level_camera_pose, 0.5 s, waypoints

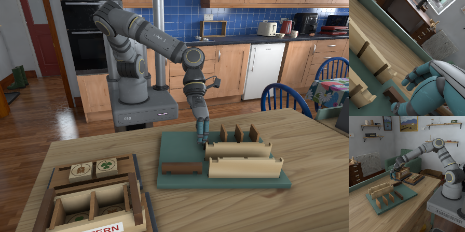R 73 322 517, -1 100 0, 8 0 -100, 33, tips 13 16 104, 18 62 105, 3 63 105. Base. Camera 444, 0 45 89, 100 0 0
R518580379499600500508500400033t500500500i500500500m500500500 B500500500

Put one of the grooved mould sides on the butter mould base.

R550584384500600500500500400034t500499500i500501500
